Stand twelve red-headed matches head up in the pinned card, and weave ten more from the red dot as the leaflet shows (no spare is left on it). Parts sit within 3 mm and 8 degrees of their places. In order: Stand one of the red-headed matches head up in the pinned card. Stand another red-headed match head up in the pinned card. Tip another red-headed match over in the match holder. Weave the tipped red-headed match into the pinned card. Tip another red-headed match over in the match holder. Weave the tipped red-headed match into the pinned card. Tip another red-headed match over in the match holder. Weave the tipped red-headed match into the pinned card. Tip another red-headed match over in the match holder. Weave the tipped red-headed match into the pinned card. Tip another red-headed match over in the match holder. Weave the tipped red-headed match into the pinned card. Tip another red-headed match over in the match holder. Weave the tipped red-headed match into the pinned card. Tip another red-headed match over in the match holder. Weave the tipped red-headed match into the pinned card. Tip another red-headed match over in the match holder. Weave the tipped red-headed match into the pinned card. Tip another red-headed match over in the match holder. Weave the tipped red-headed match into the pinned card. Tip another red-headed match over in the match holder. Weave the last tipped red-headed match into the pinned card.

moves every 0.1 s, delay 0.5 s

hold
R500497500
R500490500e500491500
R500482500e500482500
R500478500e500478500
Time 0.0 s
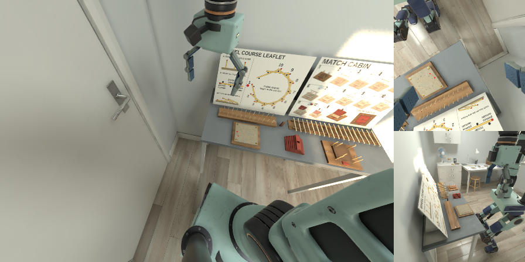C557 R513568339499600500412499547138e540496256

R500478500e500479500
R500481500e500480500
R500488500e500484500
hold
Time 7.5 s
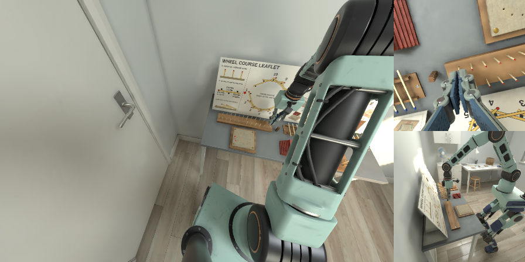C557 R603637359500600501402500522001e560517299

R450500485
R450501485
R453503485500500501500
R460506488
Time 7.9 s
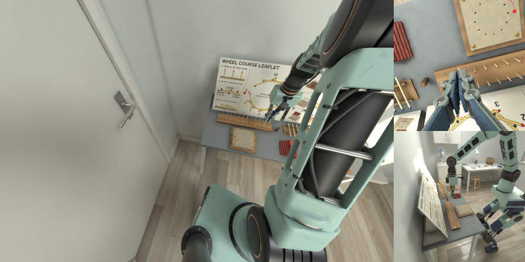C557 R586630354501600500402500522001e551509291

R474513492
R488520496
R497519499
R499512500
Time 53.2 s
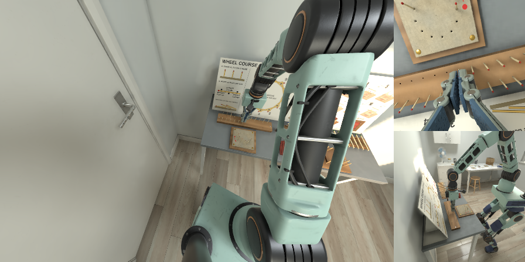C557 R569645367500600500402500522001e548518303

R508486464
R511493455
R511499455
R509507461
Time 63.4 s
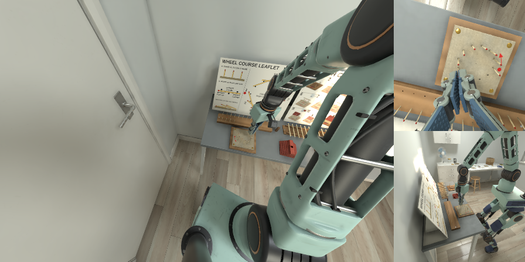C557 R574642345500600500404500471001e555507288

R500505500
hold
hold
R500506500
hold
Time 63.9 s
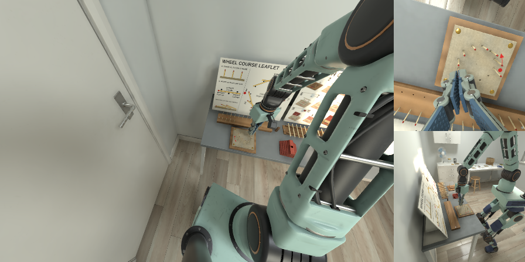C557 R574643345500600500404500471001e555508288

hold
hold
hold
R500501501
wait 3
R500500500
hold
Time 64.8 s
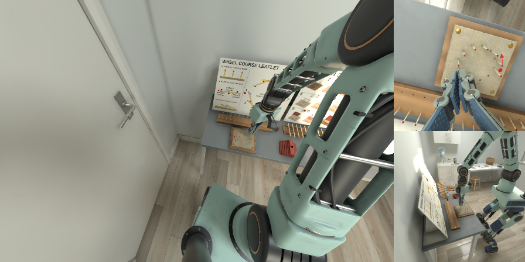C557 R574643345500600500404500471001e555508289

hold
hold
R500500500500500500510
R500500500500500500506
hold
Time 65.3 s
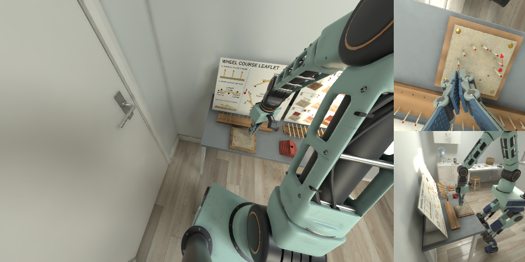C557 R574643345500600500404500471001e555508288

hold
hold
hold
R500495500
R498490502500501500500
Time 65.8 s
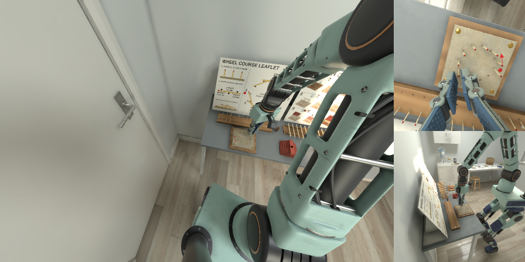C557 R574643345500600500404500471012e555508288

R491488514500507500500
R482489528500514500500
R476493537500521499500
R475499538500526499500
R476502536500525500500
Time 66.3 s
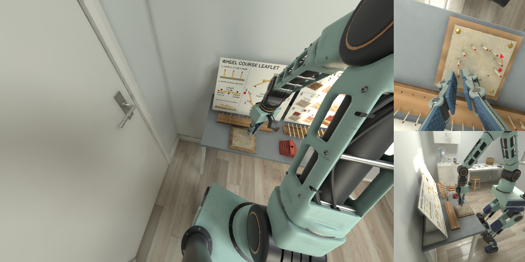C557 R574641345500600500404500471012e555507287

R478505533501520500500
R485511522501512500500
R492516511501506500500
R498515504
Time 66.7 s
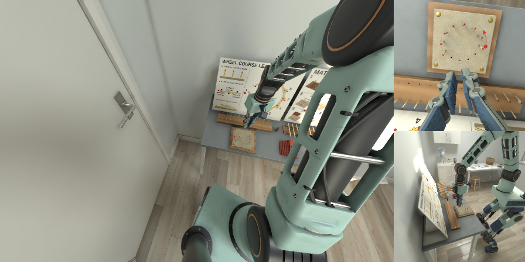C557 R567638355500600500400500491012e550509291

R499509501
R500505500
hold
hold
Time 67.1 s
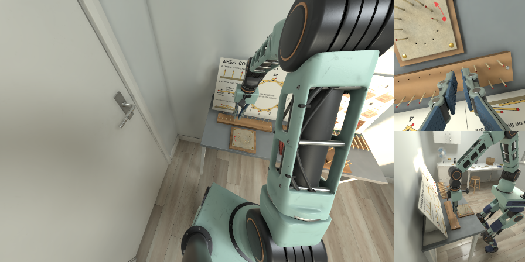C557 R557641369500600499402500522012e544517302

hold
R500500500500500500488
hold
hold
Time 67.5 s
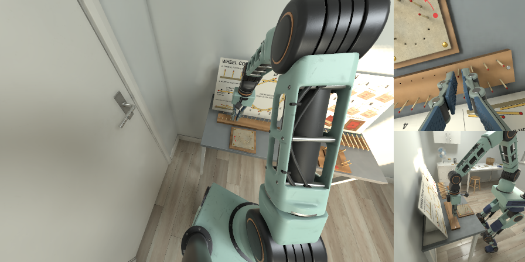C557 R557645370500600500403500522012e544519303

hold
hold
hold
R500491499
R500481499500498500500
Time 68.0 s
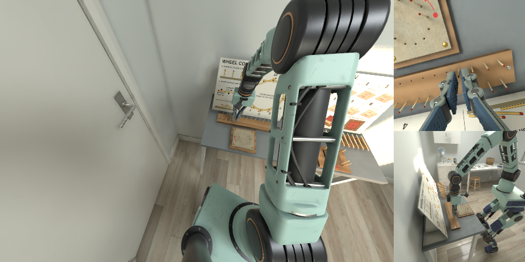C557 R557645370500600500403500522002e544518303

R502470497500491500500
R505465494499481500500
R511474483499470501500
R517489474499462501500
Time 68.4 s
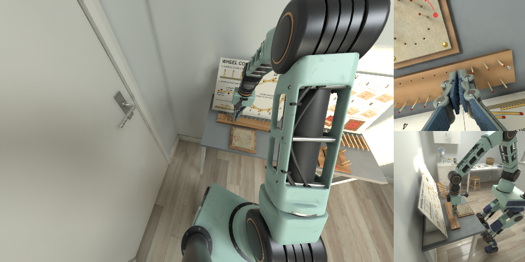C557 R557645370500600500403500522001e544518303

R520497470499459500500
R520500471499460500500
R519505470499462500500
R518511473499469500500
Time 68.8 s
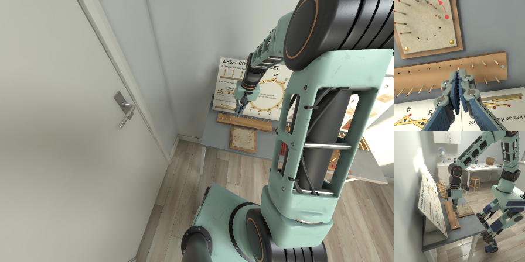C557 R558631367500600501400500501001e547511294

R511517483499482500500
R503521494
R500518499
R500512500
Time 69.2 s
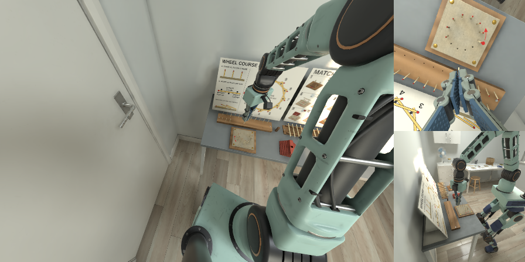C557 R566630356500600500413500450001e553507287

R500506500501500500500
R500504500
hold
hold
